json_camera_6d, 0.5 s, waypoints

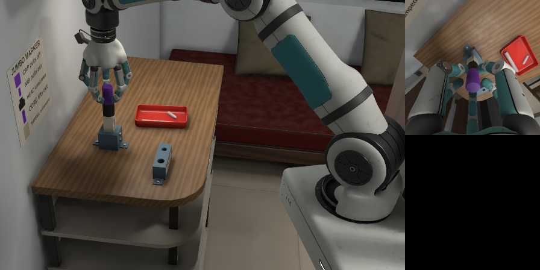R -242 -107 1283, -5 82 57, 99 11 -7, 40, tips 0 -28 146, 26 -9 146, 17 23 146, -16 23 146, -26 -9 147. Camera 813, 5 -82 -57
{"arm": {"position": [-0.242, -0.107, 1.283], "rotation": [0.117, -0.560, 0.820, 0.992, 0.107, -0.069], "gripper": 0.040, "thumb": [0.000, -0.028, 0.146], "index": [0.026, -0.009, 0.146], "middle": [0.017, 0.023, 0.146], "ring": [-0.016, 0.023, 0.146], "little": [-0.026, -0.009, 0.147]}}

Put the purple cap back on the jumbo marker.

{"arm": {"position": [-0.240, -0.138, 1.262], "rotation": [0.117, -0.560, 0.821, 0.992, 0.107, -0.069], "gripper": 0.042, "thumb": [0.000, -0.030, 0.146], "index": [0.029, -0.009, 0.147], "middle": [0.017, 0.023, 0.146], "ring": [-0.017, 0.024, 0.146], "little": [-0.028, -0.009, 0.147]}}
